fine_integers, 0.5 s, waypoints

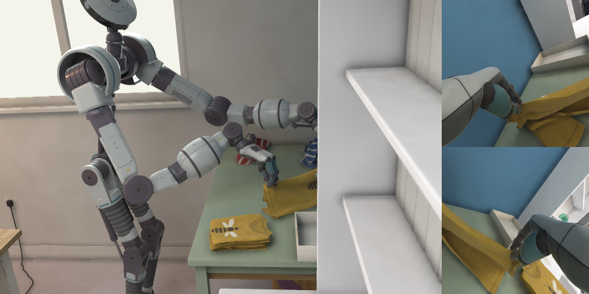R 718 -135 914, 29 -20 -94, 77 -53 35, 0, tips 21 51 154, 29 69 155, 5 63 154. L 956 107 915, 22 -21 -95, -73 61 -30, 0, tips 23 -47 154, 32 -65 156, 6 -60 153. Base. Camera 997 -1744 1685, -26 90 -35, 96 26 -7
71837,-13490,91350,24912,13096,2364,0,2136,5081,15360,2897,6887,15490,513,6334,15412,95585,10680,91543,-12601,27138,-4313,0,2251,-4687,15433,3184,-6474,15556,586,-6048,15270,0,0,0

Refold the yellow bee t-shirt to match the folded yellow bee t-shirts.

66939,-8747,85204,24916,13116,2374,3,2476,8296,13924,2882,4769,14542,635,5378,14871,90733,15506,85299,-12491,27164,-4344,0,2533,-8159,13951,2789,-4166,14461,658,-5369,14895,10,0,-1
